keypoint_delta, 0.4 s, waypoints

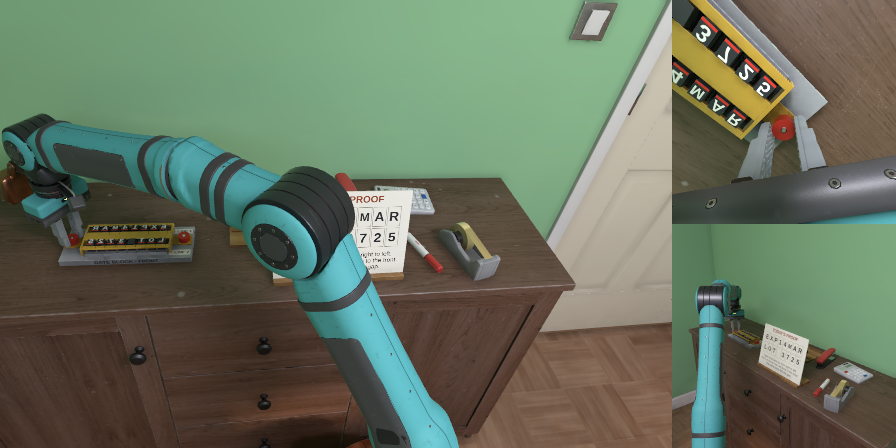R -486 708 738, 0 100 0, -42 0 -91, 24. Camera 745, 6 64 76, 100 -9 0

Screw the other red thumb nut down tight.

R500499499475501518525501481
